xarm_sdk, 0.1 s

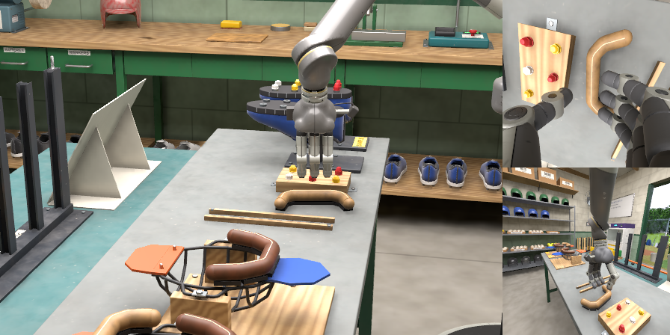R 507 -342 106, -17 -13 -98, 69 69 -21, 39, tips 0 -32 175, 30 30 178, 0 30 178, -30 30 178. Base. Camera 1918 972 746, -64 -70 -32, -74 68 0
arm.set_servo_cartesian([506.6, -341.5, 105.7, -167.6, -1.5, 134.4])
arm.set_gripper_position(218)
arm.move_thumb(0.0, -31.9, 175.5)
arm.move_index(30.3, 29.9, 178.1)
arm.move_middle(0.0, 30.3, 178.2)
arm.move_ring(-30.3, 30.5, 177.9)
base.move(0.0, 0.0, 0.0)

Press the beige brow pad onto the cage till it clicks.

arm.set_servo_cartesian([504.6, -342.3, 92.6, -167.0, -0.5, 136.9])
arm.set_gripper_position(222)
arm.move_thumb(0.0, -32.5, 175.6)
arm.move_index(30.3, 30.3, 178.2)
arm.move_middle(0.0, 30.1, 178.2)
arm.move_ring(-30.3, 31.0, 178.0)
